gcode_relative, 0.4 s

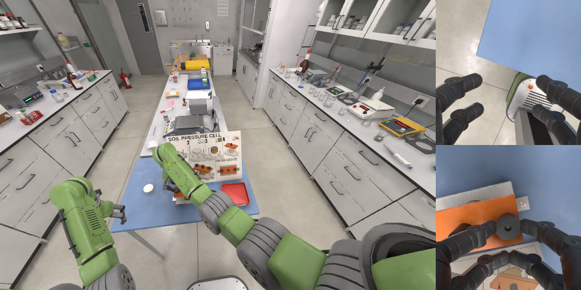R 548 152 93, 0 -1 -100, 20 98 -1, 21, tips 18 -18 146, 18 19 146, -18 6 142, -18 -5 142. L 399 408 109, 0 0 -100, 33 -94 0, 56, tips 18 37 147, 18 -36 146, -18 -36 146, -18 36 146. Base. Camera 116 -8 773, 73 -9 -68, -12 -99 0

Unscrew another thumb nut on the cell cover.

T1 G91 G1 X-0.2 Y6.9 Z-0.1 A0.2 B0.1 C24.1 S4.4
T1 M100 (thumb) 0.8 14.1 -11.3
T1 M100 (index) 0.0 -16.1 -17.9
T1 M100 (middle) 0.0 -14.3 -13.9
T1 M100 (ring) 0.0 14.4 -13.4
T2 G91 G1 X0.0 Y0.0 Z0.0 A0.0 B0.0 C0.0 S56.8
